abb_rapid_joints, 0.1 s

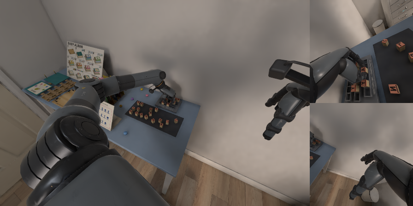R joints 94 67 -55 120 -99 94 -107, 440 -53 382, 0 0 -100, 100 0 0, 96, tips 17 -13 122, 29 106 123, 6 107 125, -18 107 121. L joints 35 66 -41 81 104 -55 -53, 600 351 42, 1 -1 -100, -54 84 -1, 4, tips 16 -32 123, 25 -60 125, 6 -45 64, -14 -43 56. Torso joints 665. Camera 111 53 621, 53 45 -72, 65 -76 0
T_ROB_R: MoveAbsJ [93.7,67.2,-55.2,120.2,-99.1,94.3,-107.0], vmax, fine, tool0;
T_ROB_R: g_MoveTo 96.0;
T_ROB_R: Set_thumb [16.8,-12.7,121.9];
T_ROB_R: Set_index [29.1,106.0,123.5];
T_ROB_R: Set_middle [5.6,107.0,124.6];
T_ROB_R: Set_ring [-18.0,106.8,121.1];
T_ROB_L: MoveAbsJ [34.8,66.4,-41.4,81.3,103.8,-54.8,-52.7], vmax, fine, tool0;
T_ROB_L: g_MoveTo 4.3;
T_ROB_L: Set_thumb [16.4,-31.8,123.0];
T_ROB_L: Set_index [24.7,-60.1,124.8];
T_ROB_L: Set_middle [5.6,-44.9,63.6];
T_ROB_L: Set_ring [-13.6,-42.8,56.2];
Set_torso [665.0];

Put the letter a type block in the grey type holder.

T_ROB_L: g_MoveTo 7.2;
T_ROB_L: Set_thumb [16.4,-29.6,123.0];
T_ROB_L: Set_index [24.7,-61.8,124.8];
T_ROB_L: Set_middle [5.6,-44.9,63.5];
T_ROB_L: Set_ring [-13.4,-42.5,56.5];
